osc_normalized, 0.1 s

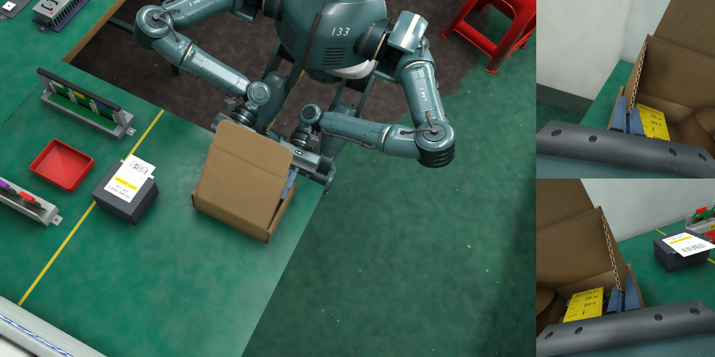R 517 -78 113, 96 -6 -29, -8 -99 -6, 2. L 513 106 118, 95 6 -29, 8 -100 5, 2. Base. Camera 979 219 1173, -42 -14 -90, -45 89 7

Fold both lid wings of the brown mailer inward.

[0.004, -0.004, 0.001, 0.000, 0.000, 0.000, 1.00, 0.005, 0.008, -0.005, 0.000, 0.000, 0.000, 0.99, 0.000, 0.000, 0.000]
